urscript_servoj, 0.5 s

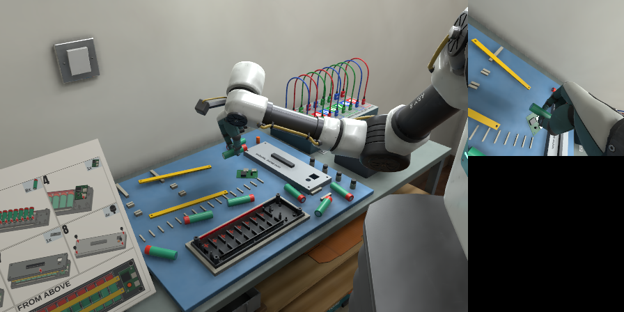R joints 9 37 101 8 -95 50, 417 -492 95, -16 0 -99, 61 -79 -10, 5, tips 15 32 124, 16 60 125, 7 45 62, -10 42 56, -22 41 51. Torso joints 430. Base. Camera 240 363 595, 17 -84 -51, -98 -20 -1
servoj([0.1501, 0.6382, 1.7680, 0.1356, -1.6565, 0.8781])
rq_move(241)
set_thumb([0.015, 0.032, 0.124])
set_index([0.016, 0.060, 0.125])
set_middle([0.007, 0.045, 0.062])
set_ring([-0.010, 0.042, 0.056])
set_little([-0.022, 0.041, 0.051])
set_torso([0.430])
set_base([0.000, 0.000, 0.0000])

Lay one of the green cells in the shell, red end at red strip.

servoj([-0.1233, 0.8882, 2.0879, 0.5643, -1.4914, 0.5555])
rq_move(255)
set_thumb([0.016, 0.041, 0.122])
set_index([0.017, 0.051, 0.122])
set_little([-0.021, 0.041, 0.051])
set_base([0.000, 0.000, 0.0001])
